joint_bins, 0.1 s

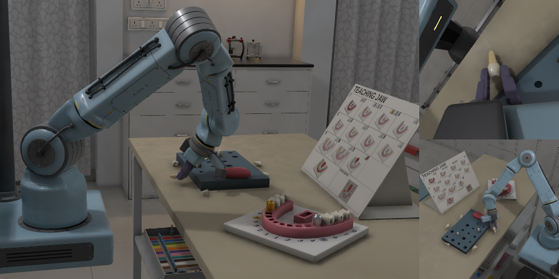R joints 28 47 54 122 -28 55 -122, 394 143 32, -44 30 -85, 63 78 -5, 19. Torso joints 523. Base. Camera 41 -1372 494, 26 94 -23, 96 -26 3

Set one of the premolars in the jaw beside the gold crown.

131 120 132 127 129 137 127 47 128 128 128 128
